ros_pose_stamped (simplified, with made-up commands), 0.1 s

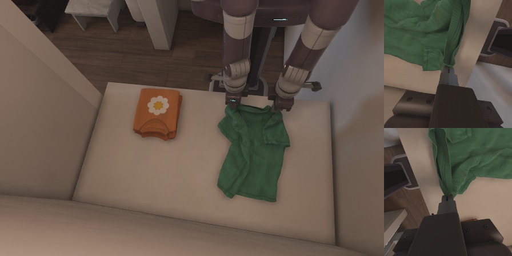R 357 -45 126, 5 3 -100, 100 0 5, 3. L 361 108 125, 5 -1 -100, -100 0 -5, 3. Base. Camera 740 -66 916, -32 -14 -94, -14 99 -9
right_pose: {position: {x: 0.3574, y: -0.0454, z: 0.1259}, orientation: {x: 0.708, y: 0.705, z: 0.029, w: 0.010}}
right_gripper: {position: 0.0027}
left_pose: {position: {x: 0.3610, y: 0.1077, z: 0.1246}, orientation: {x: -0.706, y: 0.707, z: -0.024, w: 0.014}}
left_gripper: {position: 0.0026}
base: {forward: 0.0000, left: 0.0000, turn_left: 0.000}

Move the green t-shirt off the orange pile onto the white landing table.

right_pose: {position: {x: 0.3422, y: -0.0449, z: 0.1086}, orientation: {x: 0.708, y: 0.706, z: 0.015, w: 0.006}}
right_gripper: {position: 0.0043}
left_pose: {position: {x: 0.3451, y: 0.1072, z: 0.1071}, orientation: {x: -0.707, y: 0.708, z: -0.011, w: 0.009}}
left_gripper: {position: 0.0042}
base: {forward: 0.0000, left: -0.0002, turn_left: 0.000}
